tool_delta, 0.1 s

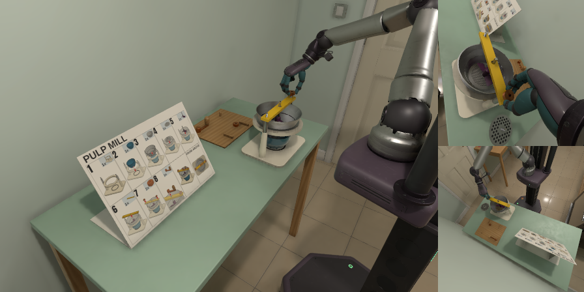R 319 496 1163, 0 100 -1, -99 0 -17, 21, tips 15 28 124, 24 64 125, 6 65 125, -10 43 56, -22 42 51. Base. Camera 719, 1 56 83, 100 -1 0

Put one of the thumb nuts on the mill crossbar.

R500500504500500500485t501517495i498490497m500491497r500500500l501500500
